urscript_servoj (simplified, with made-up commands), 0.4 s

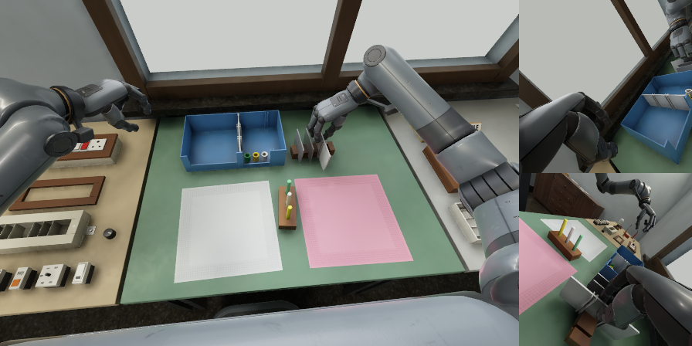R joints 39 48 -26 80 99 -87 -72, 583 -233 852, -1 10 -100, -9 99 10, 5, tips 17 36 124, 24 58 125, 6 58 125, -13 40 67. L joints 6 64 -8 129 55 -51 17, 564 237 982, 29 -16 -94, -83 44 -33, 30, tips 17 -23 124, 26 -70 125, 6 -70 124, -13 -41 67. Torso joints 620. Base. Camera 121 -7 1363, 56 -5 -83, -9 -100 0
right: servoj([0.6744, 0.8465, -0.4589, 1.3970, 1.7280, -1.5156, -1.2653])
right: rq_move(242)
right: set_thumb([0.017, 0.036, 0.124])
right: set_index([0.024, 0.058, 0.125])
right: set_middle([0.006, 0.058, 0.125])
right: set_ring([-0.013, 0.040, 0.067])
left: servoj([0.1107, 1.1099, -0.1314, 2.2529, 0.9537, -0.8837, 0.2912])
left: rq_move(175)
left: set_thumb([0.017, -0.023, 0.124])
left: set_index([0.026, -0.070, 0.125])
left: set_middle([0.006, -0.070, 0.124])
left: set_ring([-0.013, -0.041, 0.067])
set_torso([0.620])
set_base([0.000, 0.000, 0.0000])

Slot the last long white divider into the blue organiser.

right: servoj([0.6773, 0.8472, -0.4660, 1.4087, 1.7165, -1.5124, -1.2525])
right: rq_move(255)
right: set_thumb([0.018, 0.049, 0.120])
right: set_index([0.024, 0.049, 0.123])
right: set_middle([0.006, 0.051, 0.122])
right: set_ring([-0.013, 0.040, 0.065])
left: set_thumb([0.017, -0.024, 0.124])
